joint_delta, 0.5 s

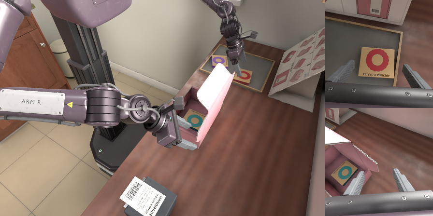R joints 14 57 -30 109 -41 -19 60, 535 -192 181, 56 44 -70, 62 -79 1, 65. L joints 17 53 -33 87 -38 -36 81, 562 367 73, 51 5 -86, 9 -100 0, 110. Torso joints 846. Base. Camera 628 -494 679, -34 54 -77, 85 52 -1

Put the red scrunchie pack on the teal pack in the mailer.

R500500500501500500500500 L511455468417563523439500 B500500500
